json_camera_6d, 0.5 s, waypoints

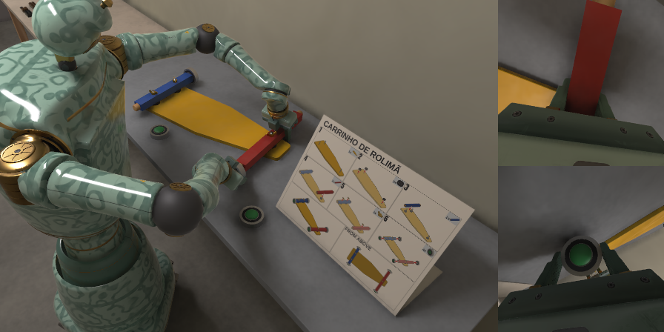R -46 19 1180, 24 3 97, -76 -61 21, 67. L 117 -110 1364, 17 55 82, 80 40 -44, 38. Base. Camera 1648, 1 -74 -67
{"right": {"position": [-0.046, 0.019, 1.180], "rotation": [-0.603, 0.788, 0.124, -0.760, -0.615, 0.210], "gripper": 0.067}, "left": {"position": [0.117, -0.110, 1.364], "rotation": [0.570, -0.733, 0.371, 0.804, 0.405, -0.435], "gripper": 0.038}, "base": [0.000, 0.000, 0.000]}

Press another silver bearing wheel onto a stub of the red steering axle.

{"right": {"position": [-0.038, 0.011, 1.187], "rotation": [-0.602, 0.789, 0.126, -0.761, -0.614, 0.209], "gripper": 0.057}, "left": {"position": [0.116, -0.110, 1.364], "rotation": [0.570, -0.732, 0.372, 0.804, 0.406, -0.434], "gripper": 0.000}, "base": [0.000, 0.000, 0.000]}
